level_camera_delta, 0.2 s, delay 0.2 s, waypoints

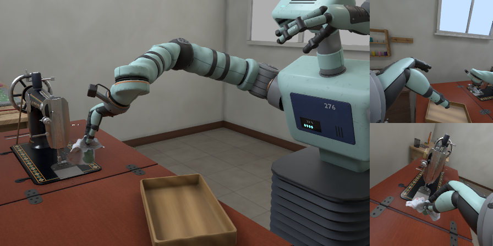R -244 274 828, -39 90 -21, -47 0 88, 0, tips 12 33 105, 14 44 106, 5 37 53. L 190 30 614, -69 56 45, 67 29 68, 81, tips 13 10 103, 18 -89 104, 3 -89 105. Camera 390, 0 27 96, 100 1 0

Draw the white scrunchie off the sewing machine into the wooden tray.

R500500500500499500500t502515495i502487495m500500500 L499500500500500500500
